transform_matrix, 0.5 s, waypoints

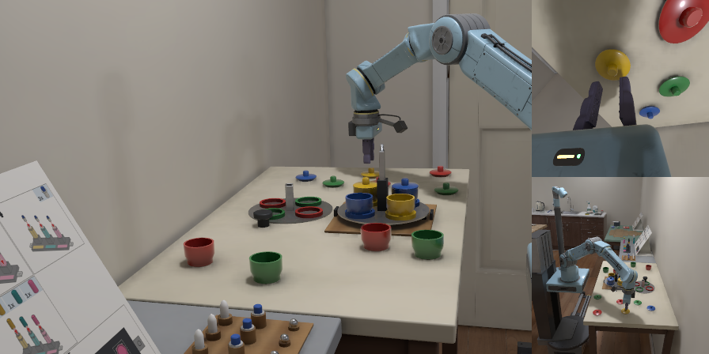R 544 -448 911, -1 0 -100, 9 100 0, 27. Base. Camera 267 1208 1287, 31 -92 -24, -95 -30 -6
matrix: -0.996 0.087 -0.006 0.544 0.087 0.996 0.002 -0.448 0.006 0.001 -1.000 0.911; gripper: 0.027
base: 0.000 0.000 0.000

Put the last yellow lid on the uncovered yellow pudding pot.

matrix: -0.996 0.087 -0.001 0.540 0.087 0.996 0.004 -0.450 0.001 0.003 -1.000 0.907
base: 0.000 0.001 0.000
